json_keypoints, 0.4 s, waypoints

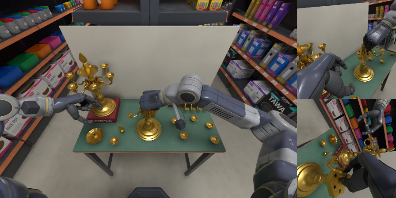R 451 -1 246, 45 4 -89, -5 100 2, 1, tips 15 34 124, 16 56 125, 7 45 62, -10 43 56, -22 41 51. L 386 212 292, -6 -52 -85, -90 40 -18, 32, tips 15 -14 124, 15 -79 125, 6 -43 74, -10 -40 66, -21 -39 59. Base. Head 0 47. Camera 113 1 673, 68 0 -73, 0 -100 0
{"right": {"points": [396.0, -5.8, 353.2, 451.0, -11.4, 246.1, 450.0, 9.5, 246.6], "thumb": [15.0, 34.2, 123.5], "index": [16.2, 55.6, 124.9], "middle": [6.9, 44.9, 62.4], "ring": [-10.0, 43.3, 55.8], "little": [-21.7, 41.4, 51.4]}, "left": {"points": [394.2, 274.6, 393.5, 363.2, 222.2, 286.9, 409.7, 201.4, 296.2], "thumb": [14.6, -14.4, 124.4], "index": [14.9, -78.9, 125.4], "middle": [6.0, -43.5, 74.3], "ring": [-9.7, -40.3, 65.8], "little": [-21.4, -39.0, 59.4]}, "base": [0.0, 0.0, 0.000], "head": [-0.001, 0.819]}

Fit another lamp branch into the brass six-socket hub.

{"right": {"points": [396.9, -5.5, 343.4, 451.5, -10.8, 236.2, 450.6, 9.2, 236.6], "thumb": [18.8, 62.5, 111.4], "index": [22.0, 28.0, 110.3], "middle": [6.9, 45.0, 62.3], "ring": [-10.3, 42.7, 55.7], "little": [-21.0, 40.8, 51.9]}, "left": {"points": [394.0, 274.1, 393.7, 363.0, 221.7, 287.1, 409.7, 200.8, 296.4], "thumb": [14.7, -14.4, 124.4], "index": [14.9, -78.7, 125.4], "middle": [5.8, -43.4, 73.5], "little": [-21.3, -39.1, 58.8]}, "base": [0.0, -0.1, 0.000]}
